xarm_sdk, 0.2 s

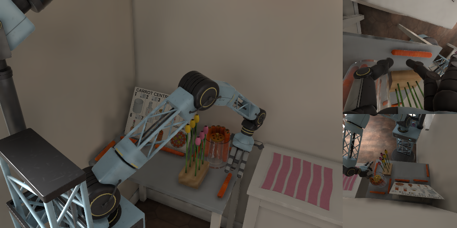R 763 -133 822, -34 7 -94, -85 -45 27, 32, tips 0 -29 176, 30 125 157, 0 27 178, -30 124 157. Base. Camera -316 -678 1806, 64 57 -51, 68 -74 2
arm.set_servo_cartesian([763.0, -133.3, 822.2, 163.8, 12.0, -65.7])
arm.set_gripper_position(181)
arm.move_thumb(0.0, -29.1, 175.7)
arm.move_index(30.3, 124.7, 156.9)
arm.move_middle(0.0, 26.7, 178.1)
arm.move_ring(-30.3, 124.3, 157.0)
base.move(0.0, 0.0, 0.0)

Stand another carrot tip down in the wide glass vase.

arm.set_servo_cartesian([762.8, -133.4, 816.2, 164.0, 11.8, -65.8])
arm.set_gripper_position(183)
arm.move_thumb(0.0, -29.2, 175.6)
arm.move_index(30.3, 124.4, 157.7)
arm.move_middle(0.0, 27.0, 178.1)
arm.move_ring(-30.3, 124.6, 156.7)
